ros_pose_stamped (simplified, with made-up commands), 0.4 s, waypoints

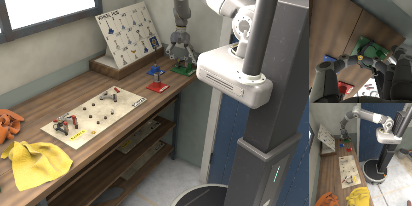R 670 -234 61, 0 0 -100, -73 -68 0, 10, tips 0 -18 158, 30 95 175, 0 15 160, -30 104 173. Base. Camera -490 849 768, 66 -52 -54, -61 -80 2
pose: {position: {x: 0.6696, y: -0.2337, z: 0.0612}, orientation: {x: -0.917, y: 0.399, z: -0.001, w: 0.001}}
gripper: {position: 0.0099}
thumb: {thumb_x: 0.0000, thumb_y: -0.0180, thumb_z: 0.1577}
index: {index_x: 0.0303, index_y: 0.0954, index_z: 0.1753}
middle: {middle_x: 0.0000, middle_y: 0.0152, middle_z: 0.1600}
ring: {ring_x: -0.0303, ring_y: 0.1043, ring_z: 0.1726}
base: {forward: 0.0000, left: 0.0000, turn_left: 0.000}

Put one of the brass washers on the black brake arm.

pose: {position: {x: 0.6694, y: -0.2337, z: 0.0531}, orientation: {x: -0.917, y: 0.399, z: -0.002, w: 0.001}}
gripper: {position: 0.0000}
thumb: {thumb_x: 0.0000, thumb_y: -0.0148, thumb_z: 0.1556}
index: {index_x: 0.0303, index_y: 0.0950, index_z: 0.1755}
middle: {middle_x: 0.0000, middle_y: 0.0097, middle_z: 0.1568}
ring: {ring_x: -0.0303, ring_y: 0.1085, ring_z: 0.1696}
